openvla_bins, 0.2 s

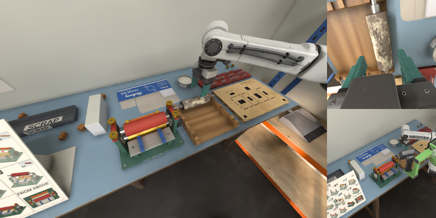R 170 -95 530, 0 65 76, -40 -70 59, 66. Base. Head -25 50. Camera 471, 0 -64 -76

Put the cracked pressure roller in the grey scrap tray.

128 133 134 128 128 128 179 128 128 128 128 128
